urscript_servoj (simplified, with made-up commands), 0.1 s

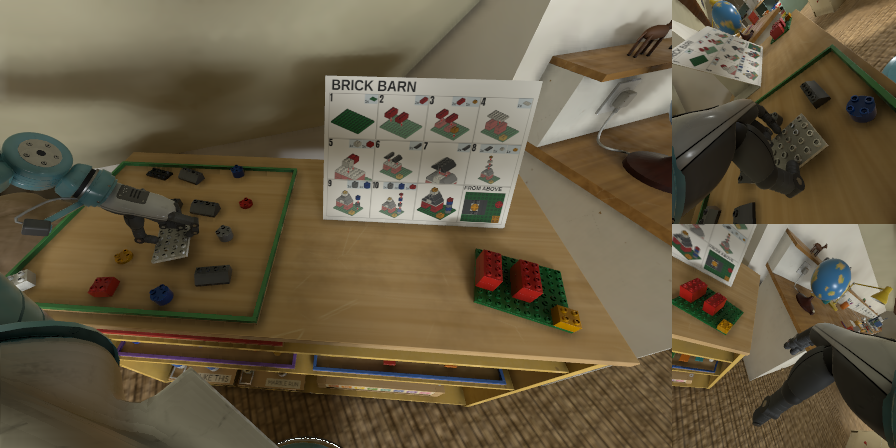R joints 19 82 26 138 77 -88 44, 455 -355 199, 0 0 -100, 100 0 0, 96, tips 15 -12 123, 21 106 124, 4 106 125. L joints 98 121 -99 113 125 -53 -71, 325 494 38, 0 0 -100, -71 70 1, 33, tips 16 -15 108, 15 -81 110, 6 -45 63. Torso joints 112. Base. Head 32 49. Camera 229 41 457, 56 35 -76, 53 -85 0
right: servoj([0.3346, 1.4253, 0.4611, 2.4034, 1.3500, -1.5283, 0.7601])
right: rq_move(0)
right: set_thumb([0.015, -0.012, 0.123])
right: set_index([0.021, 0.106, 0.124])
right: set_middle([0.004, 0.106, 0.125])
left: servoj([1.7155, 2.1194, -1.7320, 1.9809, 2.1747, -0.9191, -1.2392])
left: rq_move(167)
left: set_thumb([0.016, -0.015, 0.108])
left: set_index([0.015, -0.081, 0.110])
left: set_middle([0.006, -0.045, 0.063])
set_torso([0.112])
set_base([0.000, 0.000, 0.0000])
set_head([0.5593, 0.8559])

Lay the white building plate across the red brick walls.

right: servoj([0.3341, 1.4260, 0.4598, 2.4028, 1.3497, -1.5268, 0.7601])
left: servoj([1.6567, 2.0562, -1.6453, 2.1025, 2.0886, -0.8250, -1.0149])
left: rq_move(207)
left: set_thumb([0.016, -0.021, 0.107])
left: set_index([0.016, -0.072, 0.109])
left: set_middle([0.006, -0.045, 0.062])
